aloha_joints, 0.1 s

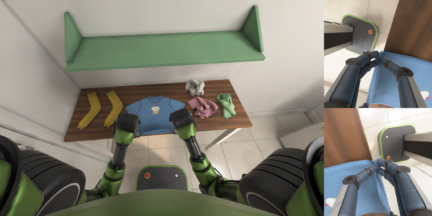R joints -30 -8 135 -18 -100 -155, 362 -85 851, -16 -1 -99, -99 5 16, 0, tips 0 -9 145, 12 6 147, -12 3 147. L joints -20 -14 141 -17 -100 -155, 341 151 851, -16 -2 -99, 96 22 -16, 0, tips 0 8 145, 12 -6 147, -12 -5 147. Torso joints 540. Base. Camera 101 0 1531, 52 0 -85, 0 -100 0
[-0.347, -0.251, 2.460, -0.303, -1.740, -2.697, 0.00, 0.000, 0.008, 0.145, 0.012, -0.006, 0.147, -0.012, -0.005, 0.147, -0.526, -0.131, 2.353, -0.308, -1.754, -2.700, 0.00, 0.000, -0.009, 0.145, 0.012, 0.006, 0.147, -0.012, 0.003, 0.147, 0.540, 0.000, 0.000, 0.000]

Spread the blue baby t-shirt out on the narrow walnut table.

[-0.396, -0.310, 2.515, -0.309, -1.799, -2.662, 0.00, 0.000, -0.016, 0.132, 0.012, 0.014, 0.137, -0.012, 0.014, 0.137, -0.567, -0.188, 2.415, -0.311, -1.821, -2.674, 0.00, 0.000, 0.015, 0.132, 0.012, -0.014, 0.137, -0.012, -0.015, 0.137, 0.540, 0.000, 0.000, 0.000]
